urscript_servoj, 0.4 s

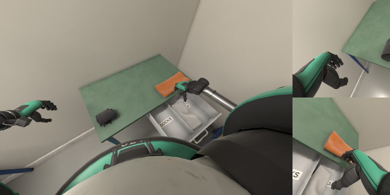R joints -17 50 -6 119 22 -60 18, 383 -338 870, -4 -24 -97, 98 16 -8, 88, tips 15 -5 124, 21 98 126, 4 99 125, -12 99 122, -28 98 106. L joints 9 104 -46 118 38 -12 55, 387 401 950, 9 -1 -100, -98 18 -9, 44, tips 15 -17 124, 21 -76 125, 4 -77 125, -12 -77 122, -28 -79 109. Torso joints 372. Base. Head -14 56. Camera 78 -17 1416, 52 -14 -84, -25 -97 1
servoj([-0.2946, 0.8772, -0.1020, 2.0704, 0.3833, -1.0394, 0.3097]) # right
rq_move(21) # right
set_thumb([0.015, -0.005, 0.124]) # right
set_index([0.021, 0.098, 0.126]) # right
set_middle([0.004, 0.099, 0.125]) # right
set_ring([-0.012, 0.099, 0.122]) # right
set_little([-0.028, 0.098, 0.106]) # right
servoj([0.1581, 1.8160, -0.8081, 2.0661, 0.6685, -0.2159, 0.9622]) # left
rq_move(138) # left
set_thumb([0.015, -0.017, 0.124]) # left
set_index([0.021, -0.076, 0.125]) # left
set_middle([0.004, -0.077, 0.125]) # left
set_ring([-0.012, -0.077, 0.122]) # left
set_little([-0.028, -0.079, 0.109]) # left
set_torso([0.372])
set_base([0.000, 0.000, 0.0000])
set_head([-0.2499, 0.9807])

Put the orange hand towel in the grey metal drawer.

servoj([-0.0502, 0.9610, -0.2424, 1.9676, 0.7123, -1.0285, -0.0327]) # right
set_thumb([0.015, -0.004, 0.125]) # right
servoj([0.1571, 1.8158, -0.8074, 2.0651, 0.6697, -0.2145, 0.9614]) # left
set_index([0.021, -0.077, 0.125]) # left
set_ring([-0.012, -0.076, 0.122]) # left
set_little([-0.027, -0.079, 0.109]) # left
set_base([0.000, 0.000, -0.0002])
set_head([-0.2473, 0.9800])
